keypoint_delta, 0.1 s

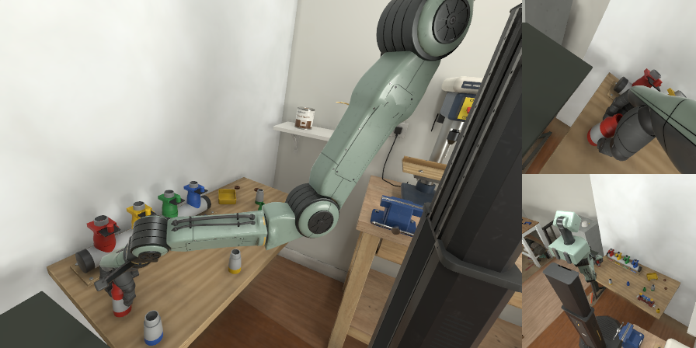R -299 556 461, 0 100 0, -82 0 58, 30, tips 20 30 149, 31 82 150, 8 78 150, -13 48 79. Base. Camera 610, 4 38 92, 99 -10 0

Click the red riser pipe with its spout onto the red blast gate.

R500499501487500509514500490t501513497i499494499m500495498r500500496
